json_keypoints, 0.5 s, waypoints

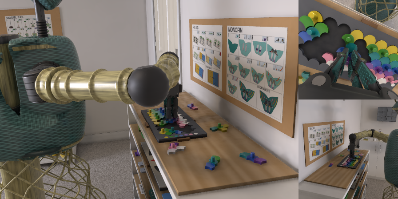R 578 -141 65, 0 -1 -100, -14 99 -1, 12. Base. Camera 329 -1420 479, 12 96 -26, 99 -13 -5
{"arm": {"points": [577.7, -140.6, 184.8, 579.8, -157.2, 64.9, 575.3, -125.7, 64.7]}, "base": [0.0, 0.0, 0.000]}

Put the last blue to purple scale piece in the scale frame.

{"arm": {"points": [578.3, -141.2, 174.9, 579.0, -151.1, 54.9, 576.4, -131.3, 54.9]}, "base": [0.0, 0.0, -0.001]}
